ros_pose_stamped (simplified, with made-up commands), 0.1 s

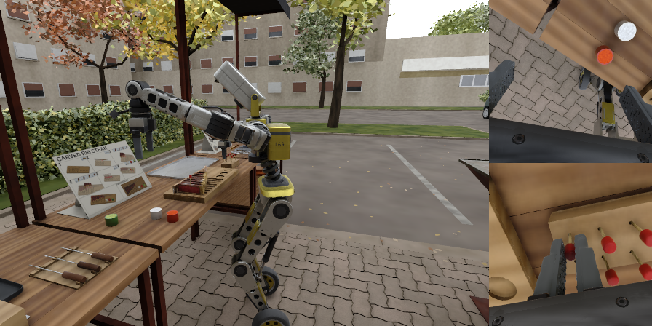R 223 -471 82, 0 0 -100, -33 -94 0, 11. L 464 419 322, 0 0 -100, 0 -100 0, 110. Base. Camera 152 1340 518, -4 -97 -26, -100 4 -1
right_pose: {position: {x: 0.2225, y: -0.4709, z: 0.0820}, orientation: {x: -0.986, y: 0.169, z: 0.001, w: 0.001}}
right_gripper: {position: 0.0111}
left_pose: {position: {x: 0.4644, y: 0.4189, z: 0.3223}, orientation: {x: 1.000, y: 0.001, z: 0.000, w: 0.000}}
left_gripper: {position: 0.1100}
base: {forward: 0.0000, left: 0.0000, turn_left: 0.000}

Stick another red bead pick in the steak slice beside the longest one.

right_pose: {position: {x: 0.2225, y: -0.4709, z: 0.0840}, orientation: {x: -0.986, y: 0.169, z: 0.001, w: 0.001}}
right_gripper: {position: 0.0084}
left_pose: {position: {x: 0.4644, y: 0.4188, z: 0.3224}, orientation: {x: 1.000, y: 0.001, z: 0.000, w: 0.000}}
